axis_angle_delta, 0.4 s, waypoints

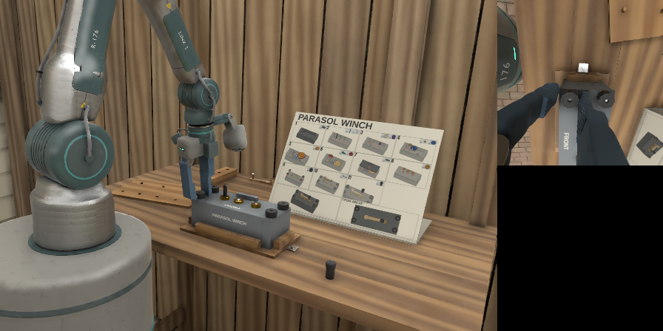R 374 10 97, 9 0 -100, 100 0 9, 36. Base. Camera -322 -802 465, 70 66 -27, 70 -72 4

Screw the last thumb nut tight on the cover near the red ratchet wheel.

position: -0.7 1.3 0.0; rotation: 0.00 0.00 1.00 52.6
base: 0.0 0.0 0.0
